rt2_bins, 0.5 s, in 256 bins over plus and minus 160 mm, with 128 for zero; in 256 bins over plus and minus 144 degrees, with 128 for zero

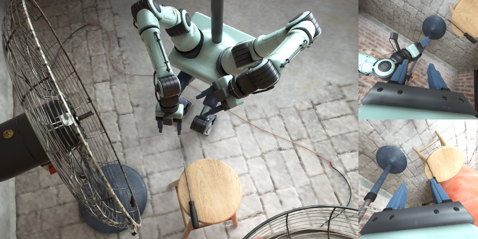R 404 75 736, 23 14 -96, -40 92 4, 60. L 338 171 926, 37 -55 -75, 53 78 -32, 50. Camera 762 321 1775, -36 -21 -91, -51 86 1

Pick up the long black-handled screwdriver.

0 167 186 69 130 123 136 92 110 124 142 121 112 124 118
